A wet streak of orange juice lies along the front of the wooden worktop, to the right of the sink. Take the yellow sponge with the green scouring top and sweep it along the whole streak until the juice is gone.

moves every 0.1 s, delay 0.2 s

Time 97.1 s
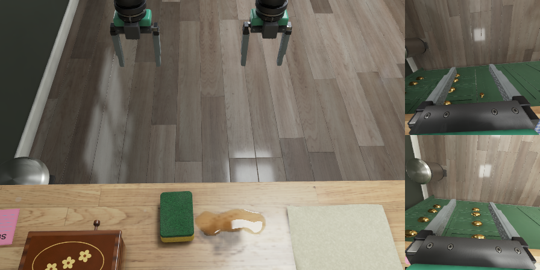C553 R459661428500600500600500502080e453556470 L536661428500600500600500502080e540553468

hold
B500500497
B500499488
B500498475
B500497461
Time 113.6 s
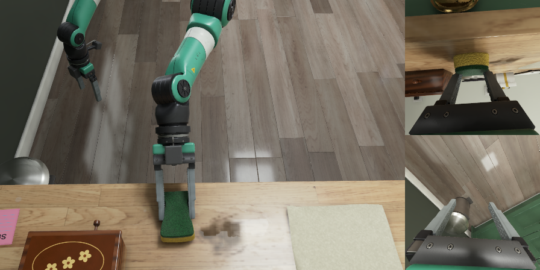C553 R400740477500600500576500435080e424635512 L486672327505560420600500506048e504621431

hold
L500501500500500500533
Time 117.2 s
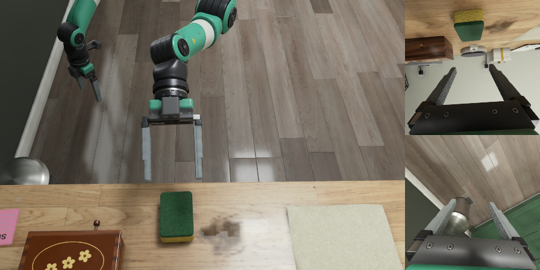C553 R400740477500600500576500435080e424635512 L485646333505538407600500506080e506635445

done
